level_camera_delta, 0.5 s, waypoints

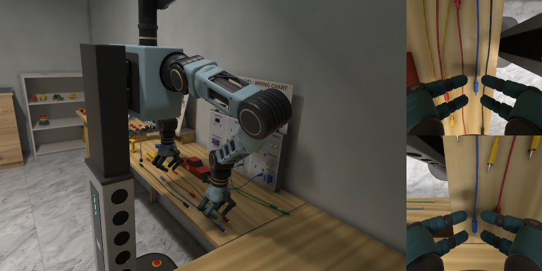R 70 560 797, -2 100 3, 80 0 60, 18, tips 19 -17 109, 19 17 109, -19 17 109, -19 -17 109. L -132 534 1084, 2 100 -3, -81 0 -58, 18, tips 19 17 109, 19 -17 109, -19 -17 109, -19 18 109. Base. Camera 593, 2 31 95, 100 -5 0

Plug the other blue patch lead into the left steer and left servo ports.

R500500500500500500499t500500500i500500500m500500500r500500500 L493525500500495500501t500500500i500500501m500500500r500500500 B500500500
